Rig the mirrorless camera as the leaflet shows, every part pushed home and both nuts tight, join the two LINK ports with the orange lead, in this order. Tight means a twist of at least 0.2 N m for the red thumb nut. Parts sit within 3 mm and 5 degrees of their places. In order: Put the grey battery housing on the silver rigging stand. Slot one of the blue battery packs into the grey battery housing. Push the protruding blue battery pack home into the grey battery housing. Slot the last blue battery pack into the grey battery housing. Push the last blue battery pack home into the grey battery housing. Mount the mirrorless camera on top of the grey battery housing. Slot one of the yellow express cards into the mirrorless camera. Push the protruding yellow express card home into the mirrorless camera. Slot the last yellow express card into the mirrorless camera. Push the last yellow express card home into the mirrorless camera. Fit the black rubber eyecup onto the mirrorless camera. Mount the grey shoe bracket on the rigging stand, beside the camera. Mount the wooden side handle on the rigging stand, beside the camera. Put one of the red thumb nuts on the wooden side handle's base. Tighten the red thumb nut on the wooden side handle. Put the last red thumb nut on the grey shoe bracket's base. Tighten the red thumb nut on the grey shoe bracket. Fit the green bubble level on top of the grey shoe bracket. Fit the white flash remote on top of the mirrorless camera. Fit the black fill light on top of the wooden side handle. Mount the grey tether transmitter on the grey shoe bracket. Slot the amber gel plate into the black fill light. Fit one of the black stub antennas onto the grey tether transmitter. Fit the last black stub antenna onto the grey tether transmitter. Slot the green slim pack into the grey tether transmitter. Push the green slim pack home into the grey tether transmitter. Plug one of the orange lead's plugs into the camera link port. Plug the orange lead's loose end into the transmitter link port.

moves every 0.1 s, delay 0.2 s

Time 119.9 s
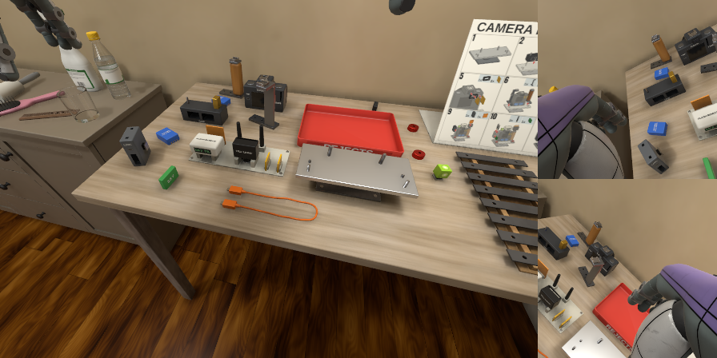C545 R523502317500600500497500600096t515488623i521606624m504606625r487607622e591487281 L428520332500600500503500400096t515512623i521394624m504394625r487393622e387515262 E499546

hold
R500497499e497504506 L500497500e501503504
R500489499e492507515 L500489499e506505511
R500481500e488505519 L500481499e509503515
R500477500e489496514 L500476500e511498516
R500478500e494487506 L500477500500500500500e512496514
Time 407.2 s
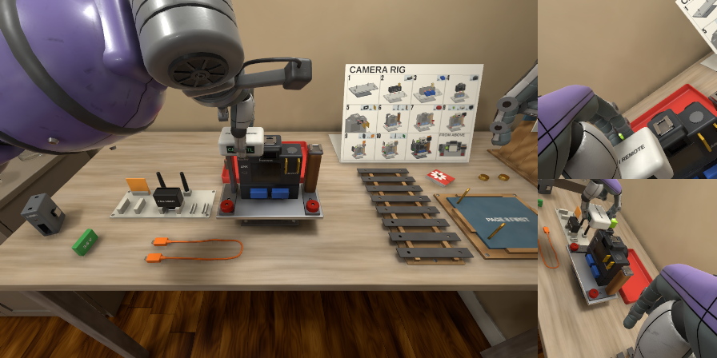C539 R569526303500600500434501576022t515521624i515572625m506543574r490540566e627518239 L495543337498598520501520402049t515487624i524422625m507422625r490458556e424525296 E500540

L509500516
L499500509
hold
hold
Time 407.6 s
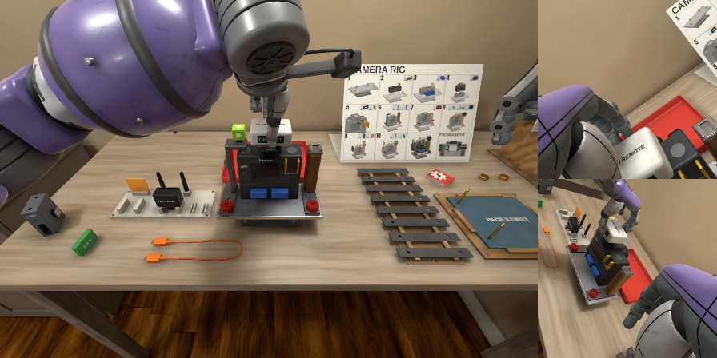C539 R569526303500600500434501576022t515521624i515572625m506543574r490540566e627518239 L502543344498598520501520402049t515487624i524422625m507422625r490458556e432525299 E500540

L500500500
hold
hold
L500501501499500500500
L500502502
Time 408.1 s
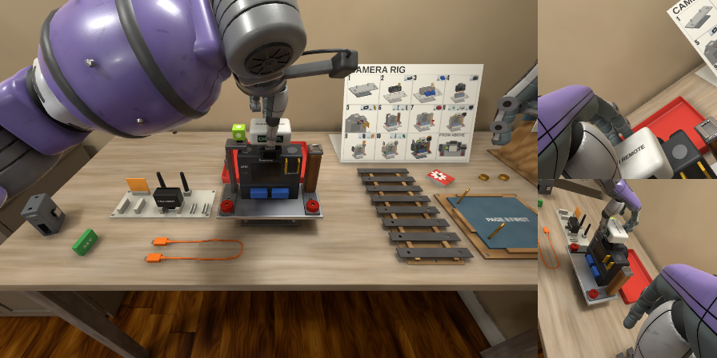C539 R569526303500600500434500576022t515521624i515572625m506543574r490540566e627518239 L502543344499598520501520402049t515487624i524422625m507422625r490458556e431525299 E500540

L500501503499500500500
L500500504
L500499504
L500500503
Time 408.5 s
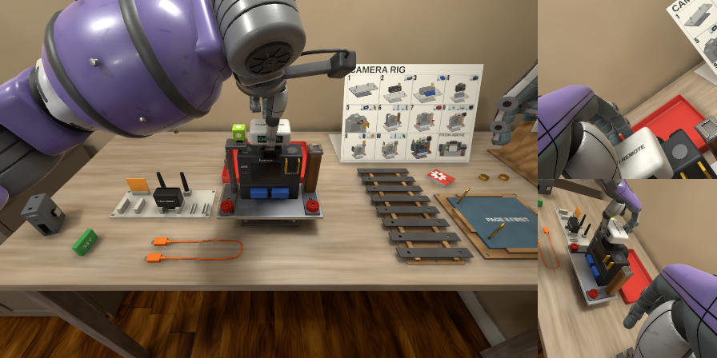C539 R569526303500600500434500576022t515521624i515572625m506543574r490540566e627518239 L502544345498598519501519402049t515487624i524422625m507422625r490458556e432525299 E500540

hold
L500501501
L500501501
L500502500
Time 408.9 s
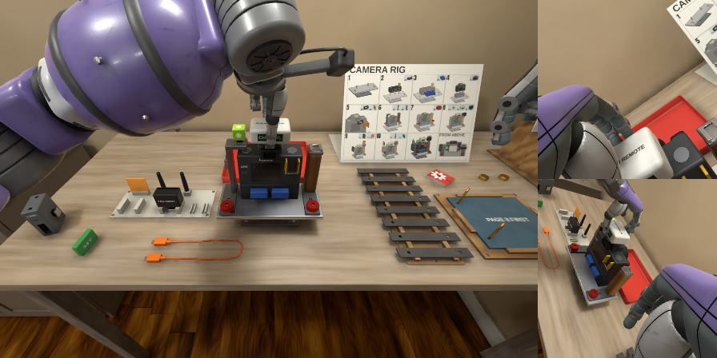C539 R569526303500600500434500576022t515521624i515572625m506543574r490540566e627518239 L502544346499598519501519402049t515487624i524422625m507422625r490458556e432525299 E500540

L500502500
hold
L500502501
L500501502
L500501503
L500501503
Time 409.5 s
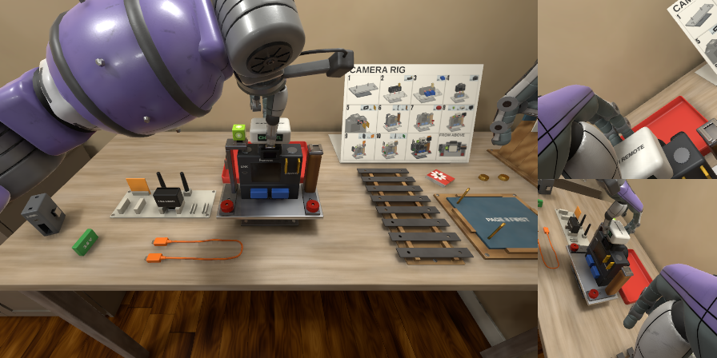C539 R569526303500600500434500576022t515521624i515572625m506543574r490540566e627518240 L502544347499598519501519402049t515487624i524422625m507422625r490458556e432526299 E500540

L499501504
L499501506
L500501507
L500501507
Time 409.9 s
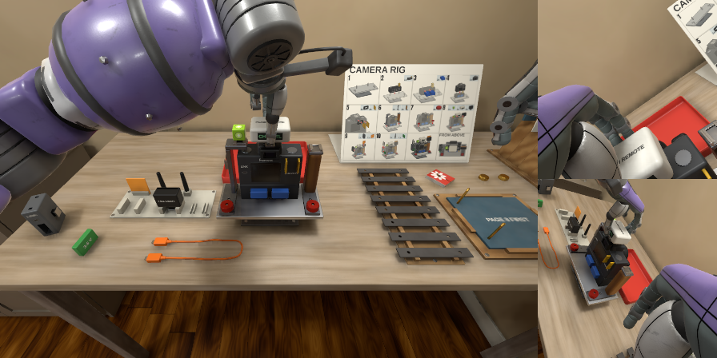C539 R569526303500600500434500576022t515521624i515572625m506543574r490540566e627518240 L501544348498598519501519402049t515487624i524422625m507422625r490458556e432526299 E500540

hold
L500501502
hold
hold
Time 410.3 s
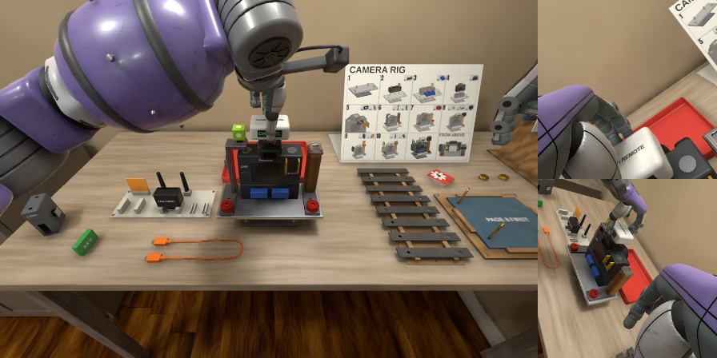C539 R569526303500600500434500576022t515521624i515572625m506543574r490540566e627518240 L501544350499598519501519402049t515487624i524422625m507422625r490458556e432526299 E500540

L500500503t505457486i498521495m499521493r500499500
L500499505t506450481i497525494m499525491
L500499507t506448480i497527493m499527491
L500499507
L500499507t505448479
L500499507
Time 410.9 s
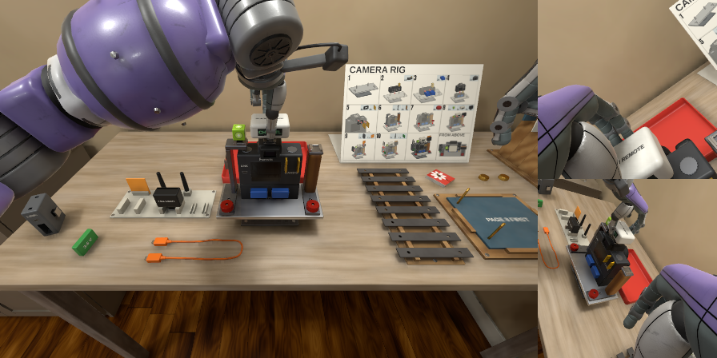C539 R569526303500600500434500576022t515521624i515572625m506543574r490540566e627518240 L501544352498598519501519402049t516487625i523423625m506423625r490457556e433525299 E500540

L500499508
L500499509e500496500
L500499509
L499499510i498522494m499522491
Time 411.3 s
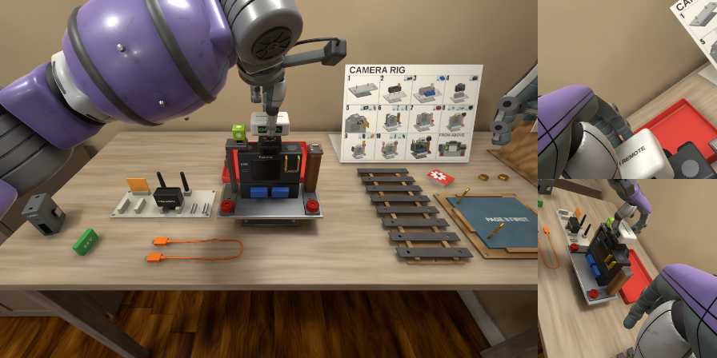C539 R569526303500600500434500576022t515521624i515572625m506543574r490540566e627518240 L502543354498598517501517402049t515489624i523425625m506425625r490457556e434525300 E500540

hold
L499500508
Li499519494m499519492
hold
